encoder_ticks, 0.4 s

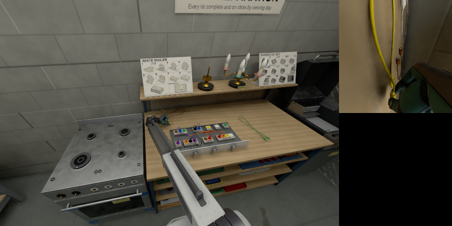R joints -10 76 313 -69 -66 29, 888 -43 25, -16 -81 -56, 97 -22 5, 0, tips 13 41 122, 16 63 122, 6 35 76, -8 28 67, -17 31 58. Torso joints 692. Base. Camera 39 151 825, 77 -18 -61, -23 -97 0
1933,2916,313,1266,1299,2376,0,13,41,122,16,63,122,6,35,76,-8,28,67,-17,31,58,692,0,0,2048

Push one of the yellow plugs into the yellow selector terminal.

1936,2974,276,1308,1284,2409,0,14,49,119,17,57,121,6,32,73,-8,29,65,-16,30,59,692,0,0,2048
